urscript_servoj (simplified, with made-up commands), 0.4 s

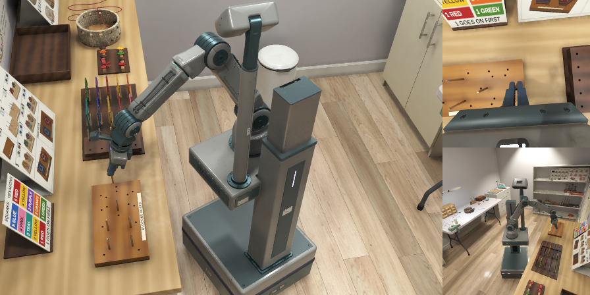R joints -82 23 9 98 -17 42 34, 98 569 115, 14 30 -94, 92 -40 1, 4. Torso joints 388. Base. Camera -1066 977 1458, 56 -42 -71, -56 -82 4
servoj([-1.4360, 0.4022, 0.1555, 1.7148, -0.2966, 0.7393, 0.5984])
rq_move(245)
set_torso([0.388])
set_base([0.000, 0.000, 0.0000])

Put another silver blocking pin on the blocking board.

servoj([-1.5587, 0.5503, 0.1518, 1.5107, -0.3445, 0.8123, 0.7169])
rq_move(254)
